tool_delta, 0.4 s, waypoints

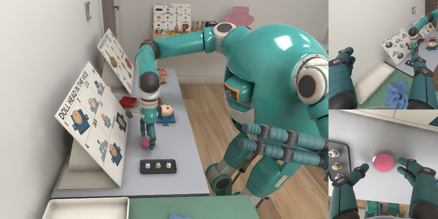R -40 562 748, -1 100 0, -29 0 96, 65, tips 0 -42 146, 12 41 147, -12 41 147. L 165 228 329, -84 7 54, 51 41 75, 126, tips 0 75 145, 12 -74 147, -12 -74 147. Base. Camera 1346, 2 50 87, 100 -3 0

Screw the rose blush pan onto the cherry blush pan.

R500502517499500500494t500504500i500497500m500497500 L500500500 B500500500
